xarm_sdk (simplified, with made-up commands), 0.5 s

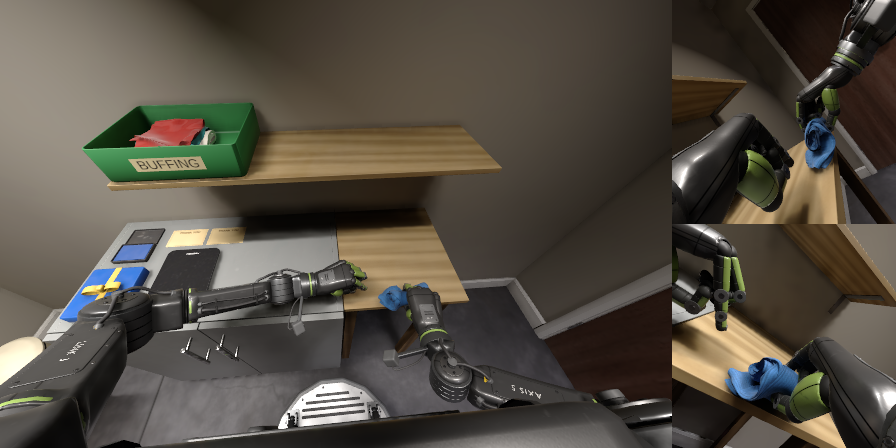R 347 -221 844, 55 -5 -83, 83 -6 56, 6, tips 15 33 124, 16 64 125, 7 45 63, -10 43 56, -22 42 51. L 378 -105 860, 10 -73 -68, -9 67 -74, 0, tips 21 -44 80, 17 -47 124, 6 -43 74, -10 -40 66, -22 -38 60. Base. Camera 100 -7 1441, 67 -5 -74, -8 -100 0
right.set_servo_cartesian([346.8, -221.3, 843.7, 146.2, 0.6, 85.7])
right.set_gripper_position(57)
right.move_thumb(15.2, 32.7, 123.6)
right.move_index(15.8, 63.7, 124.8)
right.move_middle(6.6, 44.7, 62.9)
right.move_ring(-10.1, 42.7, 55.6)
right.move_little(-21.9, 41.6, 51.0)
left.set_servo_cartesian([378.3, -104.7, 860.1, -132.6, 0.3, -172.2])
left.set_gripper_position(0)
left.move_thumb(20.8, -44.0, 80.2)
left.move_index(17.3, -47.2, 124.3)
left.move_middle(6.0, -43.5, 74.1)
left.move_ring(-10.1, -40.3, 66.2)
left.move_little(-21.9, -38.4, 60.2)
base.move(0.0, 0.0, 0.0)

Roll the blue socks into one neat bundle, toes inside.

right.set_servo_cartesian([355.1, -222.3, 848.5, 164.8, 3.7, 84.5])
right.set_gripper_position(0)
right.move_thumb(15.6, 41.0, 121.3)
right.move_index(17.1, 54.2, 122.1)
right.move_ring(-10.3, 42.9, 55.2)
right.move_little(-21.5, 41.6, 51.0)
left.set_servo_cartesian([377.9, -104.6, 860.2, -132.6, 0.2, -172.2])
left.move_thumb(21.3, -44.6, 80.8)
left.move_index(17.4, -48.6, 125.1)
left.move_middle(5.9, -43.7, 73.9)
left.move_ring(-10.1, -40.4, 66.5)
left.move_little(-21.8, -38.4, 60.1)
base.move(0.0, -0.1, 0.0)
